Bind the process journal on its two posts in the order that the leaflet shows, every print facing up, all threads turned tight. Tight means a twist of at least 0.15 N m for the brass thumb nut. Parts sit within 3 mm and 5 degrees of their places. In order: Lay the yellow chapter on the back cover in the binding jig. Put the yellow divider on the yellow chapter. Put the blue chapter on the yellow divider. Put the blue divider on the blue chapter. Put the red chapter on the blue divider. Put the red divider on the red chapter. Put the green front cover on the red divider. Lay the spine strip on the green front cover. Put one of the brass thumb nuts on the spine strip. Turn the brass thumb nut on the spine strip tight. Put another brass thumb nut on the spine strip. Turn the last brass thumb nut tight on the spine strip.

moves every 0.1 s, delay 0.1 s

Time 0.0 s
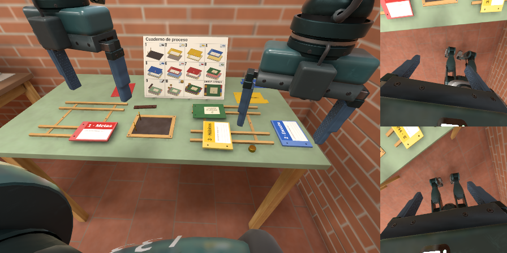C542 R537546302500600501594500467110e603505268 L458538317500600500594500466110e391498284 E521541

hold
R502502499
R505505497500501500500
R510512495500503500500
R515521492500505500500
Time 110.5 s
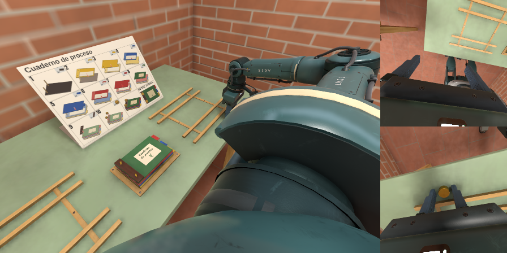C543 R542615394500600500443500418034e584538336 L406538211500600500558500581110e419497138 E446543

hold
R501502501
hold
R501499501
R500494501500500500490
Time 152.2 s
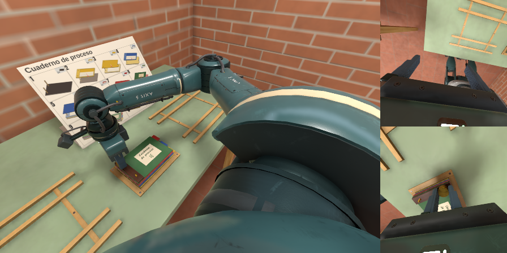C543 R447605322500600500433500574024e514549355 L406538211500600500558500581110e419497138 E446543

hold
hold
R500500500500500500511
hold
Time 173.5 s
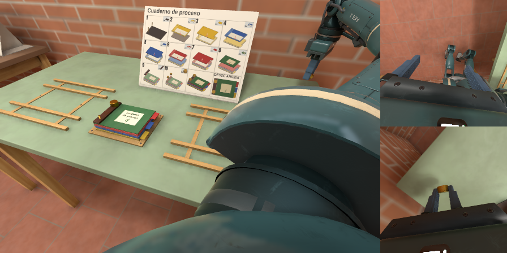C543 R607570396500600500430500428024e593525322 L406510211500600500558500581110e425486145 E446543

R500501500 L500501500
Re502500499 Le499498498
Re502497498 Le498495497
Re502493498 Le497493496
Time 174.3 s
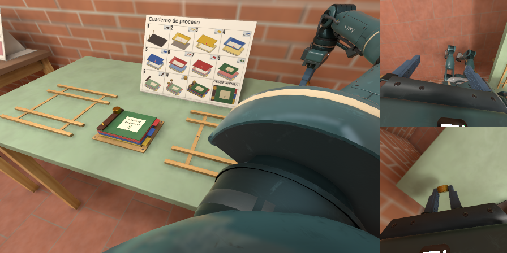C543 R607579396500600500430500428024e595528322 L406520211500600500558500581110e423489142 E446543

Re502486498 Le496488495
Re502485499 Le496488495
R500500500e501485499 Le495488495
Re501485500 Le496489496
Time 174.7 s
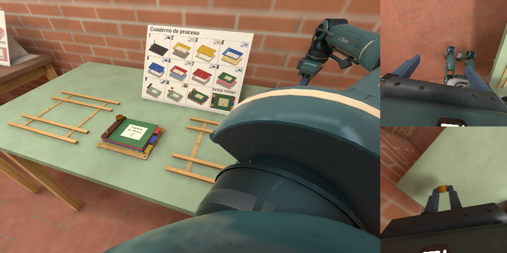C543 R607588396500600500430500428024e595531321 L406529211500600500558500581110e421493140 E446543

Re501486500 Le496489496
R500499500e501488500 L500499500e497490497
Re500490500 Le497492498
Re500492500 Le498494498
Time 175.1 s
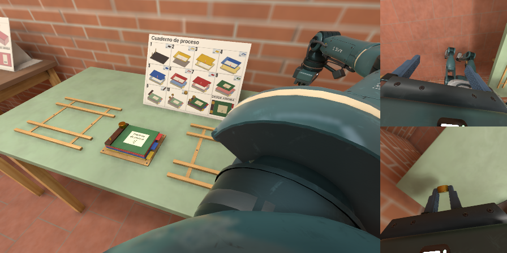C543 R607595396500600500430500428024e595533322 L406536211500600500558500581110e419496139 E446543

hold
Re500496500 Le499497499
hold
hold
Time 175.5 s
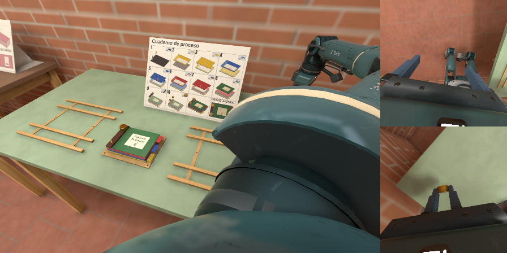C543 R607598396500600500430500428024e595534322 L406538211500600500558500581110e419497138 E446543

hold
hold
R492499496501497501500
R481498491503494502500
R469497486504490505500
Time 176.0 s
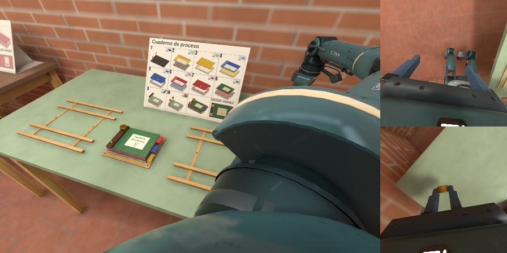C543 R604598394499600501432500426024e597533318 L406538211500600500558500581110e419497138 E446543

R458497482504486507500
R445498478505482509500e513505471
R435498474506479511500
R432497474505477512500
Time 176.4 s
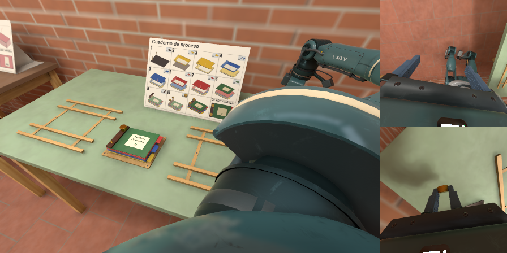C543 R584596386488599508451501413024e603534306 L406538211500600500558500581110e419497138 E446543

R430497474504477512500e504509489
R429497475503477512500e502511495
R430497475502478513500e500512502
R430497476501478513500e497511510
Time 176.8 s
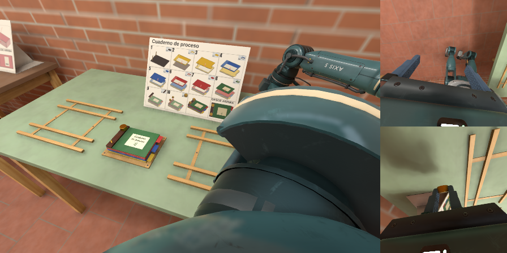C543 R554595374469595506483501401024e604537303 L406538211500600500558500581110e419497138 E446543

R429497478500477513500e494512518
R430498479499477513500e490512526
R429497479498477513500e486507533
R429497479497477513500e480505540
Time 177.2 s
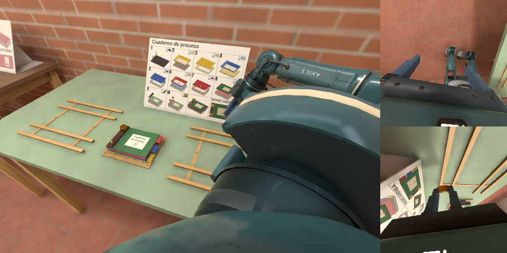C543 R524594363452587492517500402024e600542314 L406538211500600500558500581110e419497138 E446543

R430497480496478512500e473505545
R430497482495478512500
R430497484494478512500
R430498485494478511500
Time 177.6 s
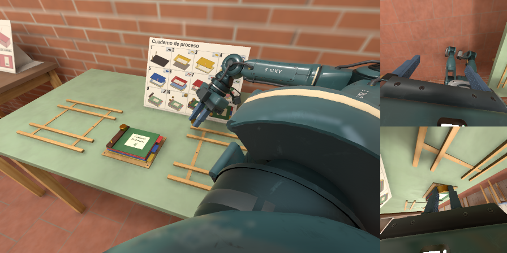C543 R493593354444576468549499413024e585542335 L406538211500600500558500581110e419497138 E446543

R431498486493478510500
R437498488493480509500
R446498490494483507500
R458499493495487505500
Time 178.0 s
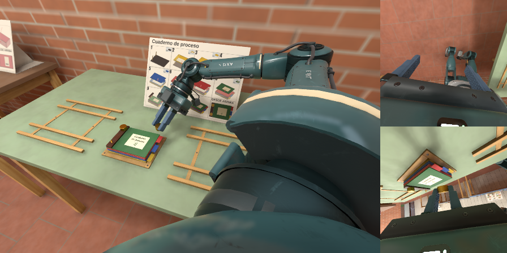C543 R466592347449564443574499433024e558539352 L406538211500600500558500581110e419497138 E446543

R468499495496490504500e459499515
R478499497497493503500e471499508
R487499499498496502500e482500505
R494500500
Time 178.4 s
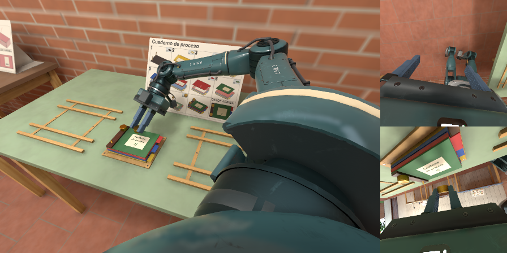C543 R453592344455558432583500444024e545539356 L406538211500600500558500581110e419497138 E446543

hold
hold
hold
R501506500
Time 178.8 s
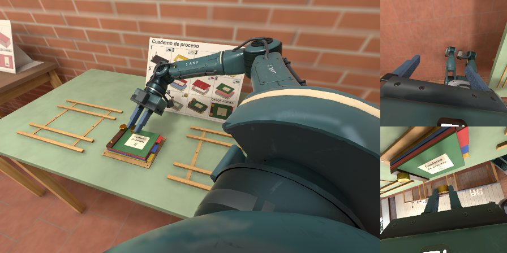C543 R452592344455558432583500444024e544539356 L406538211500600500558500581110e419497138 E446543

R501514500
R500520500
R500522500
R501521500
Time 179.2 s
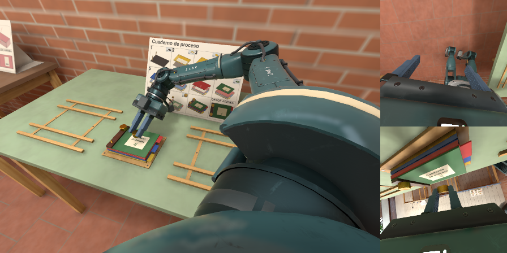C543 R452599344455557432583500445024e543541356 L406538211500600500558500581110e419497138 E446543

R501517500
R500511500
R499507500500499500513
hold
